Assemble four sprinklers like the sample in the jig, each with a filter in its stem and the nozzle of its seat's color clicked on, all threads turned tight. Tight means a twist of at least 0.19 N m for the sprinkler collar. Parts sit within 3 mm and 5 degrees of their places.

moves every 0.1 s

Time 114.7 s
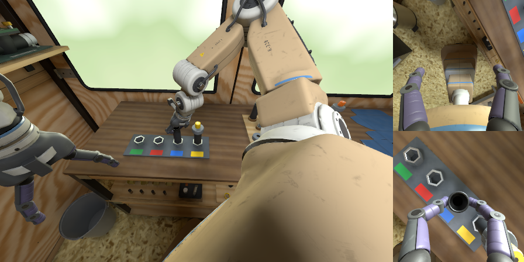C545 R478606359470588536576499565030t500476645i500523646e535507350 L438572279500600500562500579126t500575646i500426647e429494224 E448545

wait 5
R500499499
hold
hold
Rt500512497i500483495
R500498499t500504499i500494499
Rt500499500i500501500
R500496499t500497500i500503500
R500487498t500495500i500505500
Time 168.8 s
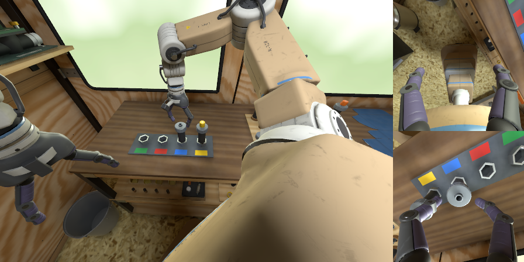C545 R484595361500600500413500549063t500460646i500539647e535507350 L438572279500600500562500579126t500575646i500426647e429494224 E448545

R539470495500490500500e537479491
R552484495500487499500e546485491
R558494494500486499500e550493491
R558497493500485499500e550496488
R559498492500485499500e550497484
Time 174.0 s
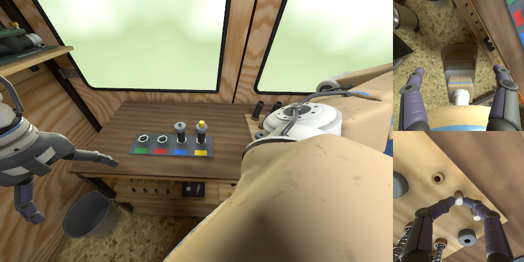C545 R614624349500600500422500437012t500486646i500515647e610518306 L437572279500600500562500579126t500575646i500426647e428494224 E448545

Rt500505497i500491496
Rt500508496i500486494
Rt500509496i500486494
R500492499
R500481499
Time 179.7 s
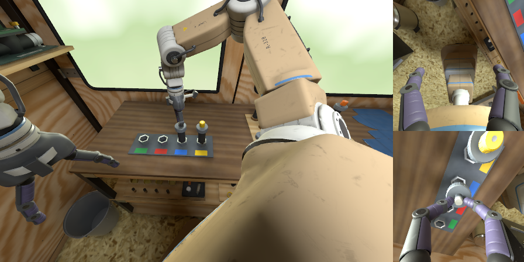C545 R482597361500600499533499406019t500482645i500518646e531505348 L438573279500600500562500579126t500575646i500426647e429494224 E448545

R504477498t500486500i500514500
R520474500500498500500i500510500
R538477501500496499500i500503500
R551486503501495498500e543499501
R556493503501494498500e545504501
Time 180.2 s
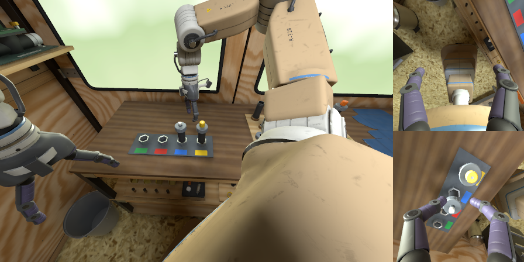C545 R498588362501600500539500408043t500470645i500530646e545500347 L438572279500600500562500579126t500575646i500426647e429494224 E448545

R558497503501493497500e544500495
R558497502501493497500e542494488
R559497502501494497500e540492483
R558497502501494497500e538494481
R558498502501493497500e537495479
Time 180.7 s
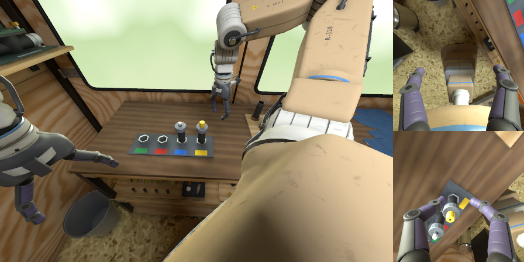C545 R528587364504600502549500413043t500470645i500530646e569499340 L438572279500600500562500579126t500575646i500426647e428494224 E448545

R558497503501493497500e532493476
R559497503501494498500e531494474
R560497502501494498500
R560497502502494497500
R559497503502494497500
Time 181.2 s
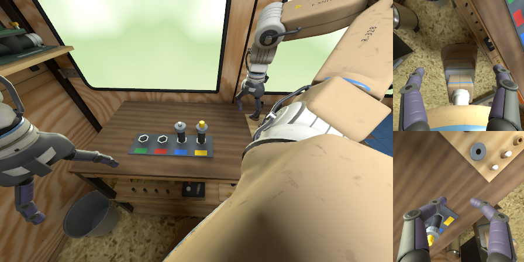C545 R558587366506600504559500419043t500470645i500530646e587498326 L438572279500600500562500579126t500575646i500426647e428494224 E448545

R560496503502493497500
R560496503502493498500e518501477
R558497502502494498500e515502480
R559497503502494498500e511502483
R558497503502494497500
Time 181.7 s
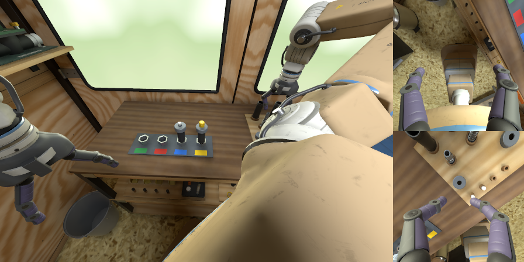C545 R588586369507599508568501427043t500470645i500530646e596498314 L438572279500600500562500579126t500575646i500426647e428494224 E448545

R558497502502494497500
R556497502502494498500
R553496502502494498500
R544496502501495498500
R530497501501497498500
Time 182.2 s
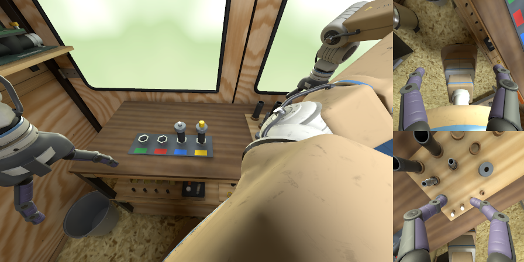C545 R614586370508599510575501434043t500470645i500530646e598498310 L437572279500600500562500579126t500575646i500426647e428494224 E448545

R514498500
R505498499
hold
hold
hold
B497498500
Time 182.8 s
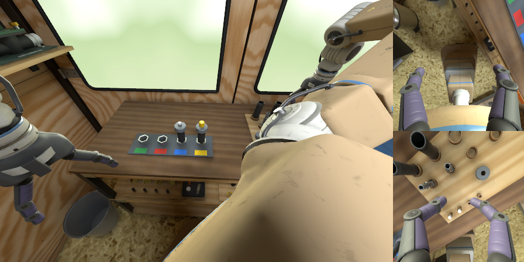C545 R616586371509599511575500434043t500470645i500530646e598499310 L437572279500600500562500579126t500575646i500426647e428494224 E448545

B491493500
B483487500
B476482500
B470478500
B464473500
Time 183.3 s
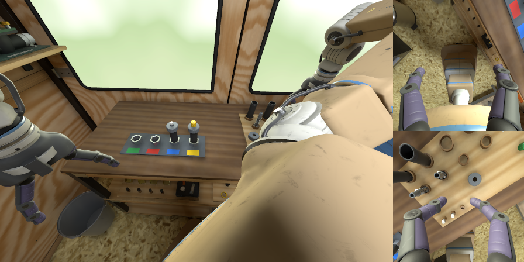C545 R617586371509599511575500434043t500470645i500530646e599499310 L438572279500600500562500579126t500575646i500426647e429494224 E448545

B460470500
B457468500
B455466500
B454465500
B453465500
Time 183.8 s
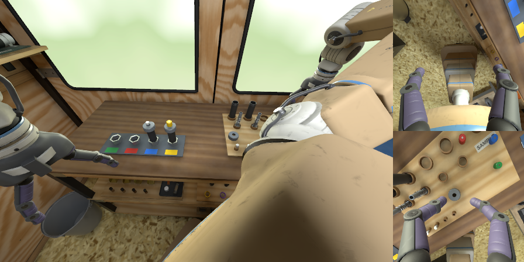C545 R616586371509599511575500434043t500470645i500530646e598499310 L438572279500600500562500579126t500575646i500426647e428494224 E448545

B455466500
B457468500
B461471500
B466475500
B472479500
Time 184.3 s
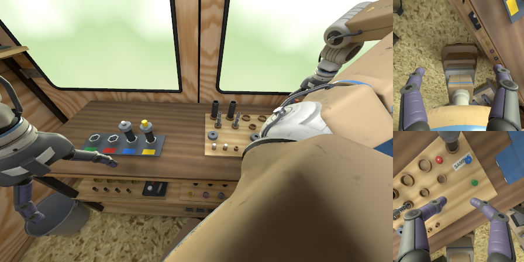C545 R616586371509599511575500434043t500470645i500530646e597499310 L437572279500600500562500579126t500575646i500426647e427494224 E448545

B478483500
B486489500
B493495500
hold
R499498499
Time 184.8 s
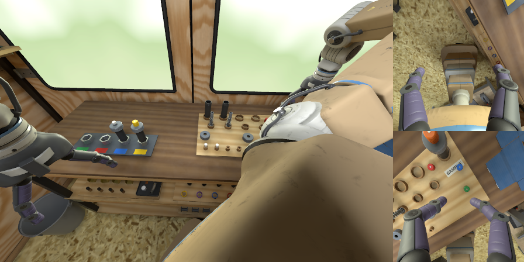C545 R616585370509599511575500434043t500470645i500530646e597498310 L437572279500600500562500579126t500575646i500426647e427494224 E448545

hold
hold
hold
hold
hold
